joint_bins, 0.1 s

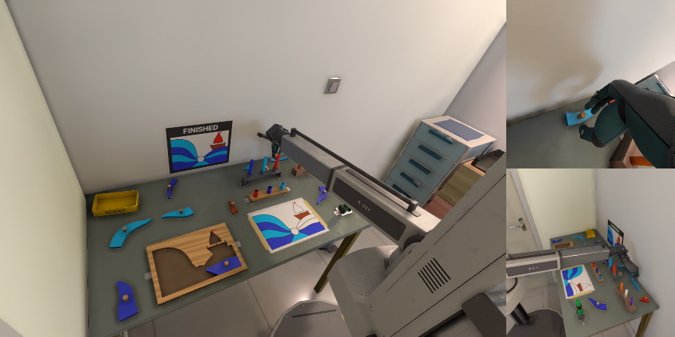R joints -18 82 286 -37 -66 69, 865 171 56, 1 -5 -100, 76 -65 4, 30, tips 15 25 122, 24 70 123, 6 70 123, -9 31 78, -18 32 70. Torso joints 640. Base. Camera -215 612 851, 75 -22 -62, -18 -97 14

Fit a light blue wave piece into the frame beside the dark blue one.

129 127 130 128 129 128 76 128 129 128 128 126 128 128 126 128 128 128 128 128 128 128 128 128 128 128
